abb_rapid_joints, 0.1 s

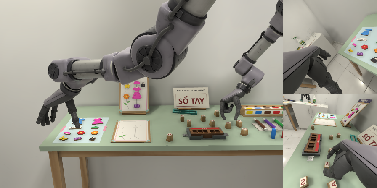R joints -48 52 76 139 -30 -72, 83 -482 52, -11 41 -90, 99 0 -12, 18, tips 15 23 124, 22 70 126, 5 44 74, -11 40 66, -27 37 60. L joints 30 -16 51 158 46 -166, 623 -3 150, 0 0 -100, -100 0 0, 96, tips 15 12 123, 26 -105 124, 5 -106 125, -16 -106 122, -40 -102 103. Torso joints 652. Base. Camera 96 571 477, 36 -89 -30, -93 -37 -2
T_ROB_R: MoveAbsJ [-47.7,51.8,76.2,138.8,-30.1,-72.5], vmax, fine, tool0;
T_ROB_R: g_MoveTo 18.3;
T_ROB_R: Set_thumb [14.8,23.3,124.2];
T_ROB_R: Set_index [22.5,69.5,125.8];
T_ROB_R: Set_middle [5.0,43.7,74.3];
T_ROB_R: Set_ring [-11.3,40.1,66.0];
T_ROB_R: Set_little [-26.9,37.1,60.1];
T_ROB_L: MoveAbsJ [30.3,-15.5,51.0,158.3,46.2,-166.5], vmax, fine, tool0;
T_ROB_L: g_MoveTo 96.0;
T_ROB_L: Set_thumb [15.0,12.0,123.1];
T_ROB_L: Set_index [25.9,-105.4,124.4];
T_ROB_L: Set_middle [5.0,-106.2,125.3];
T_ROB_L: Set_ring [-16.1,-106.3,121.7];
T_ROB_L: Set_little [-39.7,-102.0,103.2];
Set_torso [652.2];
Set_base [0.0,0.0,0.0];

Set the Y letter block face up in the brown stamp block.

T_ROB_R: MoveAbsJ [-46.9,50.9,75.4,138.5,-30.1,-72.8], vmax, fine, tool0;
T_ROB_R: g_MoveTo 18.4;
T_ROB_R: Set_thumb [14.8,23.5,124.2];
T_ROB_R: Set_index [22.6,69.5,125.9];
T_ROB_R: Set_middle [5.0,43.7,73.6];
T_ROB_R: Set_ring [-11.4,40.4,65.8];
T_ROB_R: Set_little [-26.5,37.2,60.1];
T_ROB_L: MoveAbsJ [30.3,-15.6,50.9,158.3,46.1,-166.4], vmax, fine, tool0;
Set_base [0.1,0.0,0.0];
